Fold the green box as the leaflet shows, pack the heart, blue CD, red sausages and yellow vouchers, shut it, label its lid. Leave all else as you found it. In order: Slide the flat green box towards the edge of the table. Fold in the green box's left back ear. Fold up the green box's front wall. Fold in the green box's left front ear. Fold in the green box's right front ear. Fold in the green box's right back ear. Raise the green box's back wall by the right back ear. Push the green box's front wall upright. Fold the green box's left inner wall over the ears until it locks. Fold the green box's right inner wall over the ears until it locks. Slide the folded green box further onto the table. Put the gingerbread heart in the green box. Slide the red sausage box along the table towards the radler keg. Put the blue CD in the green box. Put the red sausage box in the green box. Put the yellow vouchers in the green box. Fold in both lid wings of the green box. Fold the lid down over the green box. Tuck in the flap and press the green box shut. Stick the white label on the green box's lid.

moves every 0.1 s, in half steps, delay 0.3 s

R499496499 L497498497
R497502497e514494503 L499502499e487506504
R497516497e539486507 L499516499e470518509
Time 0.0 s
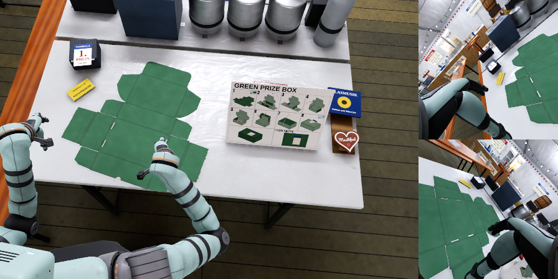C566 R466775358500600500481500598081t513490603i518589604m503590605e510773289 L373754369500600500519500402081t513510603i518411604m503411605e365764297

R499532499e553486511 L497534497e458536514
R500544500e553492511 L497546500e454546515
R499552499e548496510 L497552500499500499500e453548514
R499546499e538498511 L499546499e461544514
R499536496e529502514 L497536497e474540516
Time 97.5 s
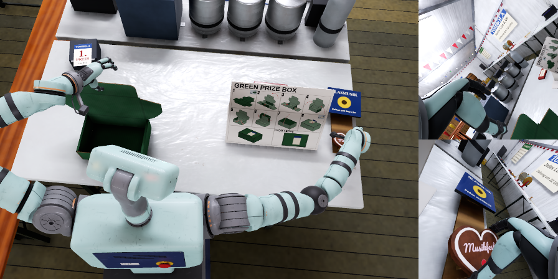C566 R647818396500600500564500577081t513482599i518592603m504591605e588767320 L427720400523591535450542425060t513497605i518424605m503425605e344688325

Rt500504501i500495502m500498501
Rt499507502i500493503m500496501
Rt499510503i500493502
Rm500496501
Rt500508502m500495501
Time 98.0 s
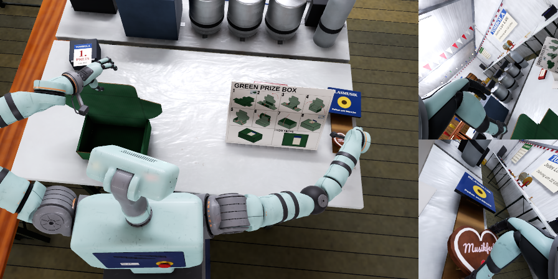C566 R647818396500600500564500577081t513485601i518588605m503588605e588767321 L427720400523591535450542425060t513497605i518424605m503425605e344688325

R499492499
R499484499t500506501
R494456500
R489418502500498500500
R479396506500496500500t498504501i500493502m501493501
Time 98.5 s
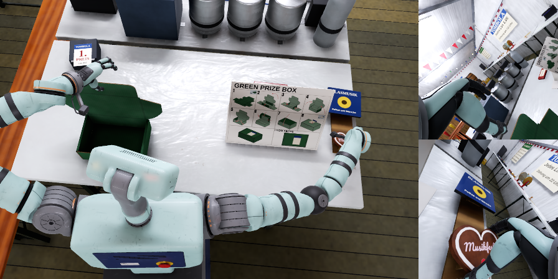C566 R647817396500600500564500577081t514488602i518588604m503589605e588766320 L427720400523591535450542425060t513497605i518424605m503425605e344688325

R464394511500494500500
R457398515500494500500
R455398517500494500500
R455398517501492501500
R455398517500492503500
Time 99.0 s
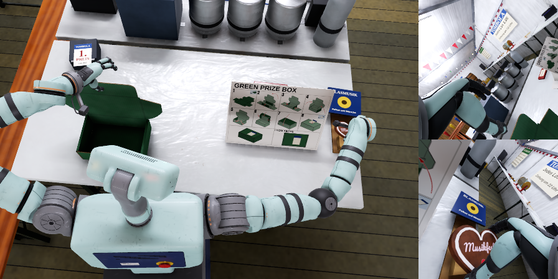C566 R640792399501600500561500579081t513487602i518588605m504589606e592757316 L427720400523591535450542425060t513497605i518424605m503425605e344688325

R454398518499492501500
R453398516500492500500
R443412512501490501500
R423434505501488501500
R408462498500486500500
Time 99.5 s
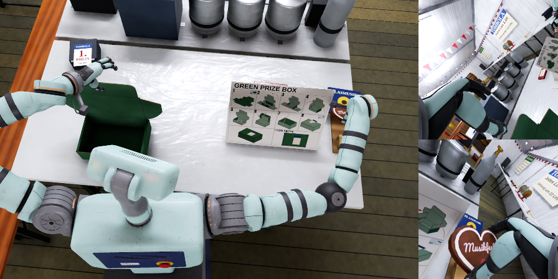C566 R630768404500600499556500583081t513487602i518588605m504589606e594746317 L427720400523591535450542425060t513497605i518424605m503425605e344688325

R398490490500482500500
R393506487500480503500e502516482
R392512486500482503500
R392512486500482500500
R390510487500482503500
